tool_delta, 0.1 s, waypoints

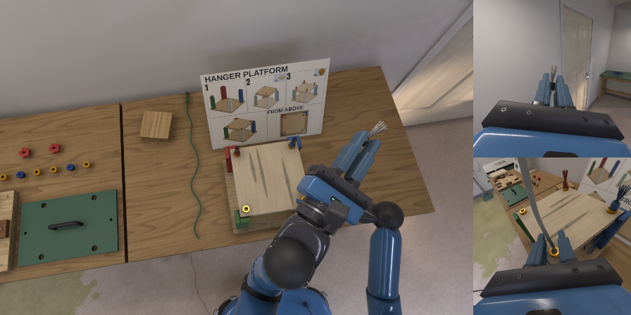R 187 881 189, -84 44 32, 36 0 93, 25. L 201 453 184, 57 -17 81, 82 26 -52, 14. Base. Camera 1940, -1 94 33, 100 1 0

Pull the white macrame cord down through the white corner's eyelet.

R518499491500502499500 L501500501500500500497 B500500500
